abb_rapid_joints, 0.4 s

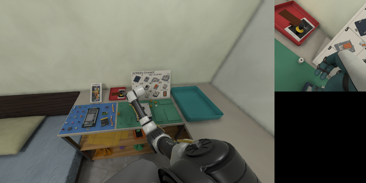R joints 26 10 85 -2 -75 20, 573 -336 86, 0 1 -100, 93 -37 -1, 19, tips 15 31 124, 24 65 125, 6 64 125, -10 41 66, -21 39 59. Torso joints 388. Base. Head -32 40. Camera 71 -49 696, 64 -40 -65, -52 -85 1
MoveAbsJ [26.2,10.2,84.5,-2.5,-75.3,20.4], vmax, fine, tool0;
g_MoveTo 18.9;
Set_thumb [14.9,30.5,124.1];
Set_index [23.8,64.8,124.9];
Set_middle [5.8,64.0,125.0];
Set_ring [-9.9,40.5,65.6];
Set_little [-21.3,38.8,59.4];
Set_torso [387.7];
Set_base [0.0,0.0,0.0];
Set_head [-31.6,40.0];

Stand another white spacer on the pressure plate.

MoveAbsJ [39.5,8.0,58.3,2.0,-60.1,7.2], vmax, fine, tool0;
g_MoveTo 20.5;
Set_thumb [14.9,28.9,124.1];
Set_index [24.1,64.7,124.9];
Set_middle [5.8,64.1,125.7];
Set_ring [-9.9,40.7,64.9];
Set_little [-21.1,38.5,59.5];
Set_base [0.0,-0.1,0.0];
Set_head [-31.4,40.0];
